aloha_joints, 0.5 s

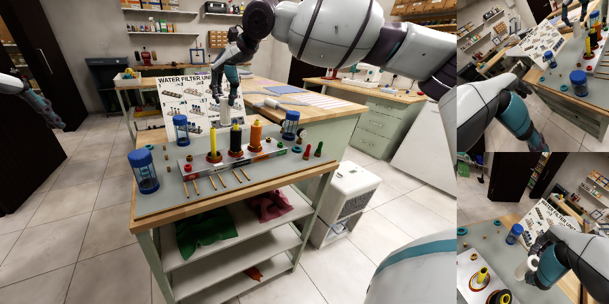R joints 1 107 53 106 90 -69 29, 717 -461 230, 0 -1 -100, 100 2 0, 32, tips 22 32 153, 34 85 154, 9 83 154. L joints 114 29 -43 95 75 -94 7, 797 49 226, 0 -1 -100, -65 76 -1, 119, tips 21 14 152, 30 -130 154, 6 -130 154. Torso joints 281. Camera 245 -59 393, 64 -56 -52, -66 -75 0
[1.987, 0.498, -0.754, 1.650, 1.308, -1.636, 0.115, 1.00, 0.021, 0.014, 0.152, 0.030, -0.130, 0.154, 0.006, -0.130, 0.154, 0.025, 1.860, 0.917, 1.842, 1.572, -1.211, 0.513, 0.27, 0.022, 0.032, 0.153, 0.034, 0.085, 0.154, 0.009, 0.083, 0.154, 0.281]

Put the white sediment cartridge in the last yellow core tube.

[1.987, 0.498, -0.755, 1.650, 1.307, -1.636, 0.115, 1.00, 0.021, 0.013, 0.152, 0.030, -0.130, 0.154, 0.006, -0.130, 0.154, 0.086, 1.918, 0.976, 1.965, 1.615, -1.305, 0.679, 0.14, 0.023, 0.048, 0.149, 0.033, 0.076, 0.152, 0.009, 0.075, 0.152, 0.281]
